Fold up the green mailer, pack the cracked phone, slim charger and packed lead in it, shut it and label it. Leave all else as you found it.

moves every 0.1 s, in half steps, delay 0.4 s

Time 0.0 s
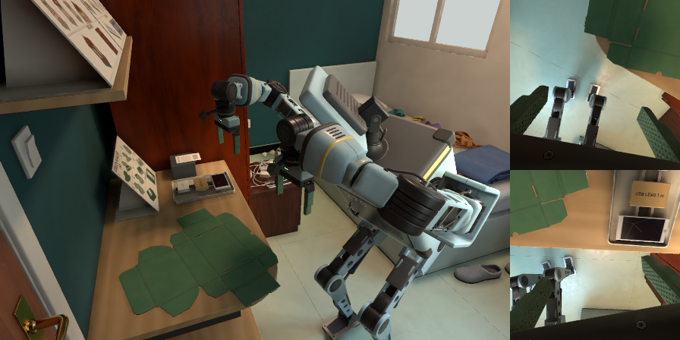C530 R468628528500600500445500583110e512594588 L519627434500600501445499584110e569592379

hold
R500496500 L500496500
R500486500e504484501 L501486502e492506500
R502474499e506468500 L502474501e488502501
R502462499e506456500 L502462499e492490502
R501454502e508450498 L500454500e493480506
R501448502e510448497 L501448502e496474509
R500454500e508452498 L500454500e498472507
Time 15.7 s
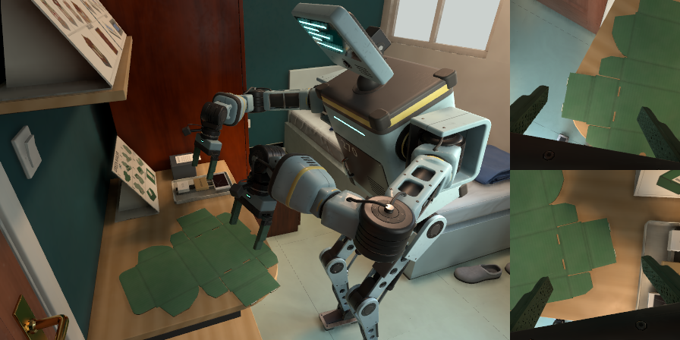C530 R443639504472594481444500583110e494599582 L485639414470594481444499583110e553597368

R484538489500500500463 L500536500500500500463
R466574476500500500460 L500574500500500500460
R458592470500498498460 L500592498500500500460
R458588470498498500460 L500588498500500500460
R460588473500500502460e494534454 L502586500500500500460
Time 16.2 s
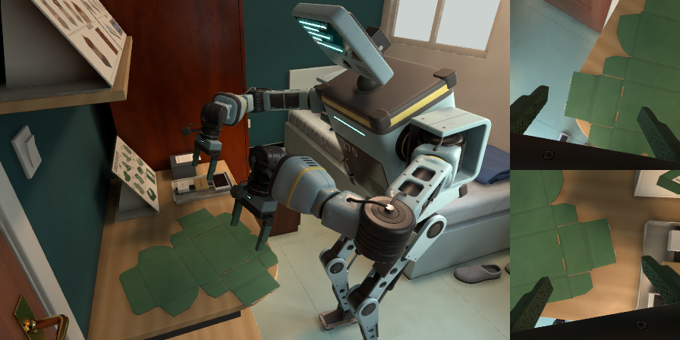C530 R443640504471594481444500583110e494600580 L485640413471594481443500583110e553599368

R464584475500500502460e494530452 L502580502500500500460
R476550484500500500460 L500548500500500502460
R491516494500500500461 L500516500500500502469
R500500500 L502500500500500500500
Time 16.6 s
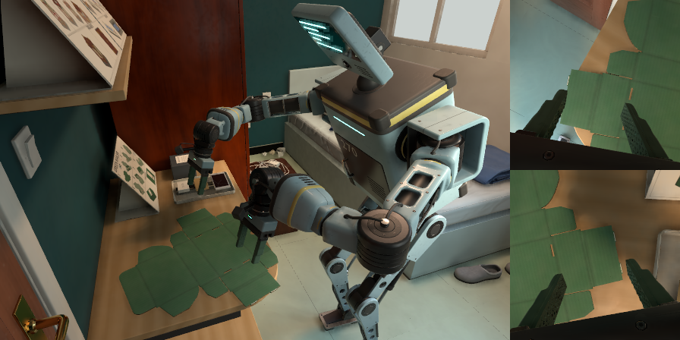C530 R435657498473594480443500582067e493607573 L485657413472594481443500582060e554606369

hold
hold
hold
R467518480 L467518480
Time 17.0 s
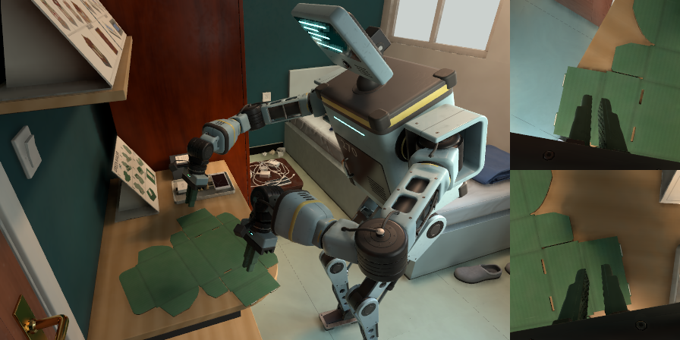C530 R430668494473594481443500582010e492611566 L485668413472594480443500582003e555612370

R436538462 L438538461e485506516
R436552458 L437554456e484512520
R449554467500502502500 L449556465e488518520
R471552481 L473554481e493522517
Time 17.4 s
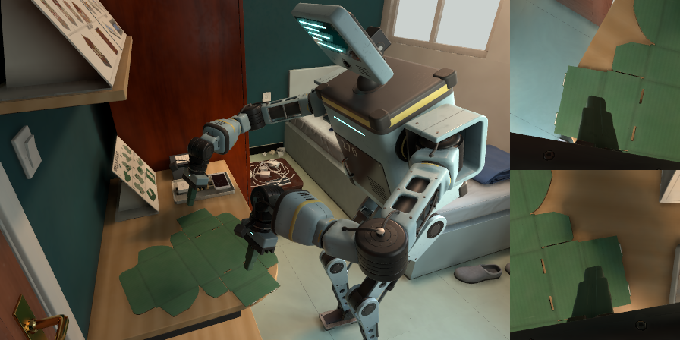C530 R430668494472594481443500582000e492611566 L486668413472594480443500582000e555612370

R489548492 L489550492e498520512
R496540499 L498540498
R498530500 L500530500
R500518500 L502520500
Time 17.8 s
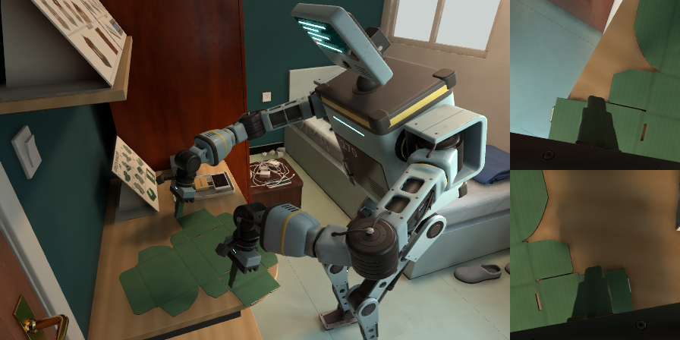C530 R417678487473594481443501582000e491614546 L473678405472594481443500582000e552614374

hold
L500514500
hold
hold
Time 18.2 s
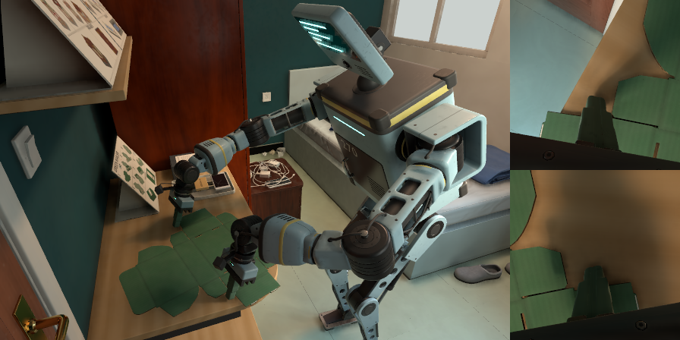C530 R416686486472594480444500583000e493618540 L472686404472594480443500582000e551618376

R504510501 L504508503
R509504506 L509502506
R526502515500502498500 L517500509500504498500
R547502524500508498500 L525500510500508498500
R556502528500510498500 L525500508500510498500
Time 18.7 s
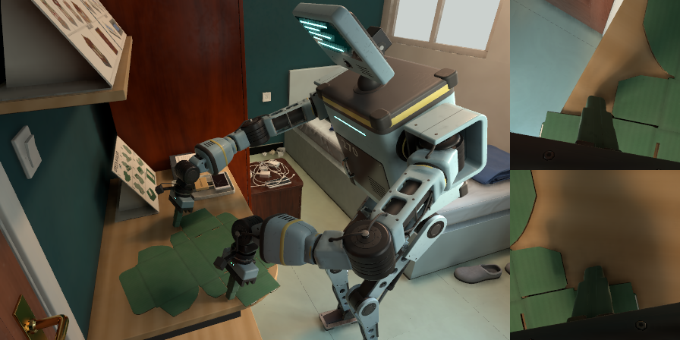C530 R416686486471594480444500583000e493618540 L472686404471594480443500582000e551618376

R554500526500510498500e505500566 L521500506502512498500
R551500523500510498500e506496558 L519502505502512500500
R551500523500510500500 L517502505500510500500
R553502523500512500500 L519502507500510498500
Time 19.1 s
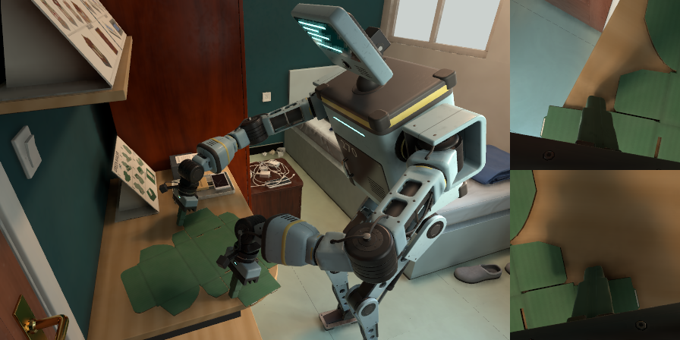C530 R422686489470594481447500585000e493619554 L475686405471594481446500584000e554618374

R551500523500512498500 L519500505500510498500
R551500521500510498500 L519502505500510500500
R551500521500510500500 L519502507500510500500
R553502521500510500500 L519502507500512500500
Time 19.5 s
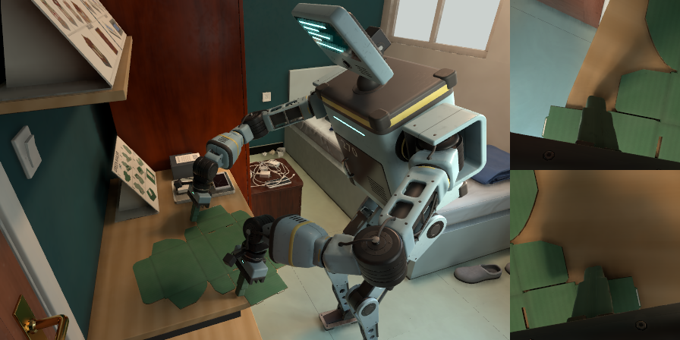C530 R432686494469594484453500588000e494619564 L479686406469594484453500588000e556618371

R551500521500510500500e512498535 L519500507500512500500
R553502521500510498500e511496532 L519500509500510498500
R551500519500510498500 L517502509500510498500
R542502515500508498500 L513502506500508500500
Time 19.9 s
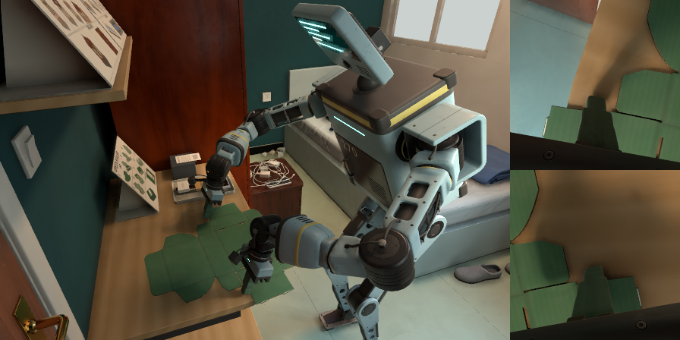C530 R444686499468594486460500592000e497620573 L483686408468594486460500592000e559618369

R525500510500506500500 L510500504500506500500
R511502504
R504502503
hold
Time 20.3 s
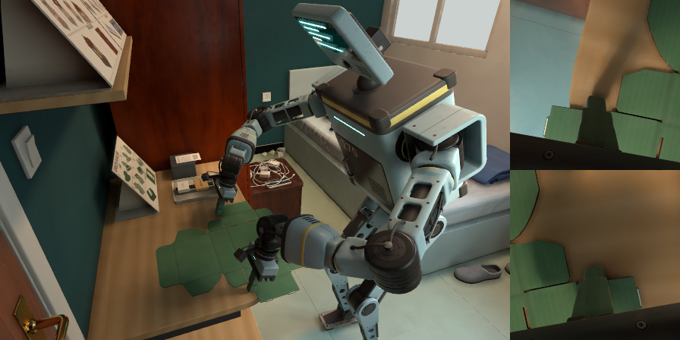C530 R455686504467594489468500595000e499620581 L487686410468594489468500595000e561618367

hold
R497478495492498499540 L494460509500500502540e492480499
R495454493482496497540 L494428525499500506540e486468498
R493452493474494496540 L511442555496500511540e483486507
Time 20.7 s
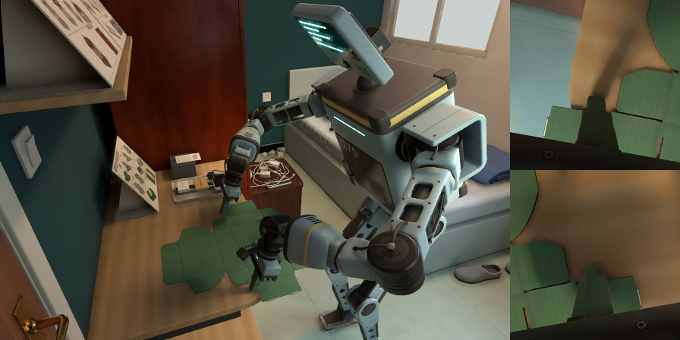C530 R458686505467594490470500595000e501621583 L488686410468594490470500595000e562618366

R495464491468492495540 L532480583495500515540e480514521
R492466488467492494527 L540496596495500517540e474526534
R488468488467492494500 L540500596495500519540e470532544
R482472485465492494500 L542502599495500519540e466538553
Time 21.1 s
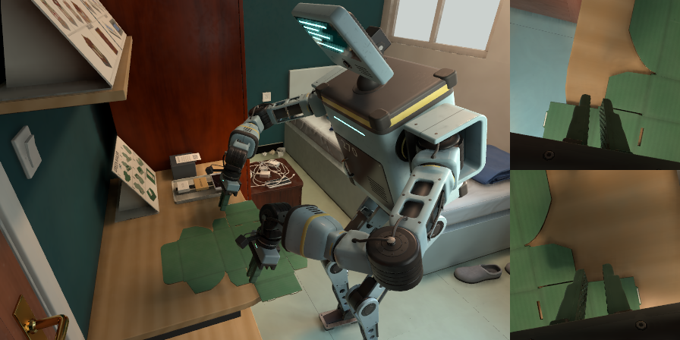C530 R458680504469593481468509594027e501618585 L487676414464593489470500595020e561614366

R476476484465492494500 L542502597495500519539e465540563
R474480483467492494500 L542502597495500519500e463540573
R472486485466492496500 L542500597495500517500e464540581
R470490485466492496500 L544500597495500517500e466540591
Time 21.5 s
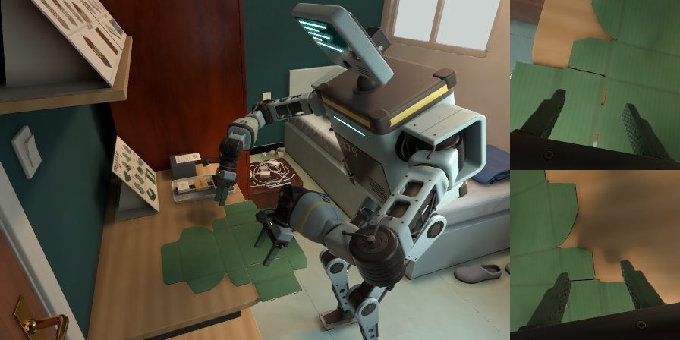C530 R456672502475587457464533587062e504616593 L496675435452587485470500595078e555619373

R470492485467492494500 L544502597495500519500e471540598
R471492483467492494500 L539506592495500517500e479536598
R473494483467492494500 L535514579496500511500e491532588
R470494485466492496500 L524528551499500506500e500528557
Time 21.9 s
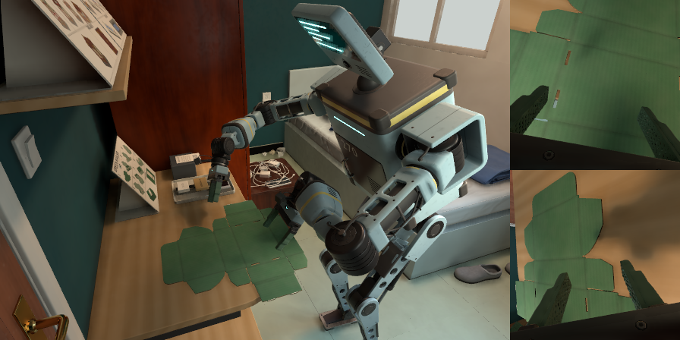C530 R450669498482573434460556573062e506618595 L505676456441579481470500595110e547627388

R470494485466492496500 L512542524e508522526
R471494483467492494500 L503540507500502500500
R470492485467494494500 L498528500
R472494487467494494500 L498524498
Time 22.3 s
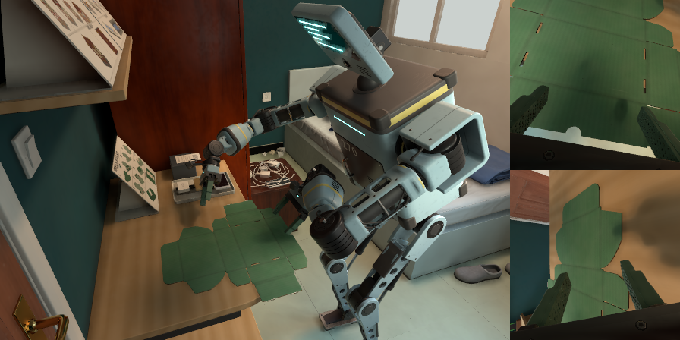C530 R444667494490555417460574554062e507625591 L513678475433571479470500595110e542635409

R474492487468494496500 L498524500
R483494491480496499500 L496526499
R495500491492498499500 L496524499
R499502469
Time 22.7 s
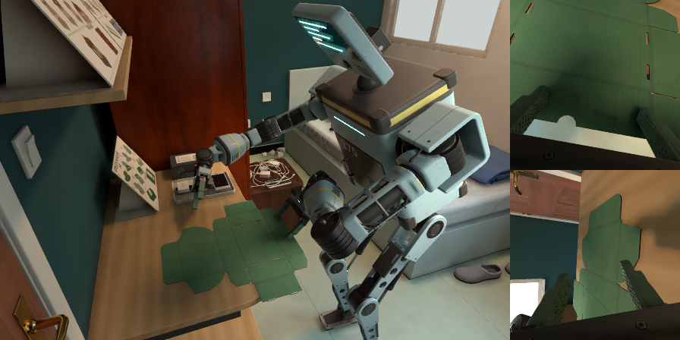C530 R437665491497532405461587531062e506633580 L513686476432571479470500595110e544639412

R500506441 L500504500
R499506425
R500506431
R499504457
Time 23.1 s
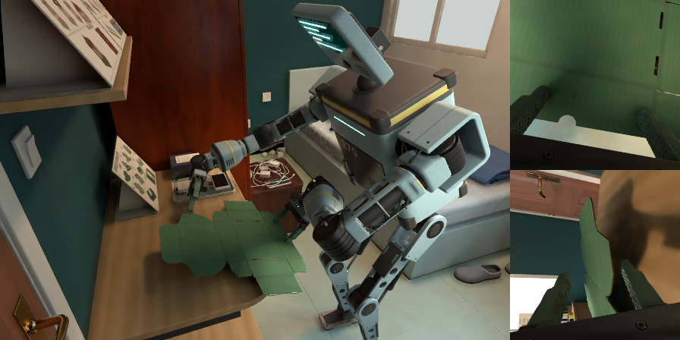C530 R434664489500520402462591518062e505636570 L513691476433571479470500595110e545641412

hold
hold
R500500500500500500460
R500500500500500500460
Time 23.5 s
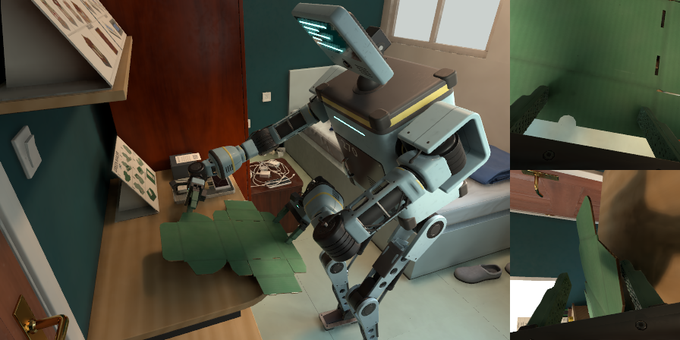C530 R434665474500520402462591518062e503637560 L513691476433571479470500595110e545641412

R500500500500500500460
R500500500500500500461
R500500500
hold
